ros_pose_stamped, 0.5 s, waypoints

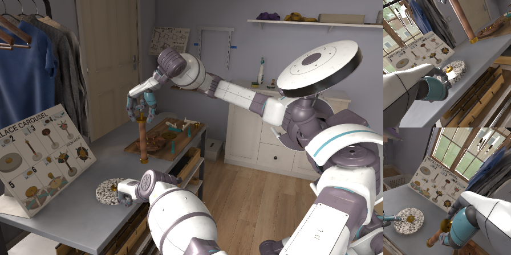R 732 -162 1088, 0 2 -100, 99 -16 0, 24, tips 22 27 153, 23 87 154, 9 56 79. L 743 69 830, 20 -16 -97, -77 59 -26, 0, tips 45 -96 117, 40 -136 150, 7 -49 81. Base. Camera 538 864 1469, 0 -93 -37, -100 -1 4
right_pose: {position: {x: 0.7322, y: -0.1619, z: 1.0877}, orientation: {x: -0.761, y: -0.648, z: -0.007, w: 0.004}}
right_gripper: {position: 0.0241}
right_thumb: {thumb_x: 0.0221, thumb_y: 0.0267, thumb_z: 0.1532}
right_index: {index_x: 0.0228, index_y: 0.0869, index_z: 0.1543}
right_middle: {middle_x: 0.0088, middle_y: 0.0555, middle_z: 0.0787}
left_pose: {position: {x: 0.7425, y: 0.0687, z: 0.8301}, orientation: {x: -0.438, y: 0.890, z: -0.118, w: 0.055}}
left_gripper: {position: 0.0000}
left_thumb: {thumb_x: 0.0447, thumb_y: -0.0962, thumb_z: 0.1171}
left_index: {index_x: 0.0401, index_y: -0.1364, index_z: 0.1496}
left_middle: {middle_x: 0.0074, middle_y: -0.0495, middle_z: 0.0807}
base: {forward: 0.0000, left: 0.0000, turn_left: 0.000}

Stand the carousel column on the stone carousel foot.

right_pose: {position: {x: 0.7977, y: -0.0631, z: 1.0933}, orientation: {x: -0.658, y: -0.752, z: -0.026, w: 0.020}}
right_gripper: {position: 0.0092}
right_thumb: {thumb_x: 0.0241, thumb_y: 0.0532, thumb_z: 0.1463}
right_index: {index_x: 0.0262, index_y: 0.0626, index_z: 0.1477}
right_middle: {middle_x: 0.0088, middle_y: 0.0556, middle_z: 0.0790}
left_pose: {position: {x: 0.7418, y: 0.0703, z: 0.8181}, orientation: {x: -0.439, y: 0.892, z: -0.095, w: 0.047}}
left_thumb: {thumb_x: 0.0446, thumb_y: -0.0959, thumb_z: 0.1169}
left_index: {index_x: 0.0392, index_y: -0.1239, index_z: 0.1535}
left_middle: {middle_x: 0.0074, middle_y: -0.0495, middle_z: 0.0806}
base: {forward: -0.0003, left: -0.0001, turn_left: 0.001}
